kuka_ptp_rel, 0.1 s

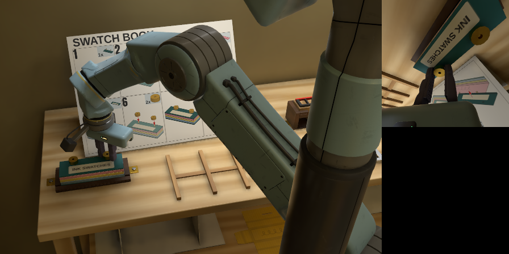R joints -36 50 0 76 -16 62 56, 565 365 54, 1 1 -100, 61 79 1, 20. Torso joints 426. Base. Camera -272 338 763, 77 -17 -62, -22 -98 0

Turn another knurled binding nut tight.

PTP_REL {A1 -1.16, A2 0.03, A3 -2.63, A4 0.10, A5 2.75, A6 0.12, A7 10.44}
GRIP(10.8)
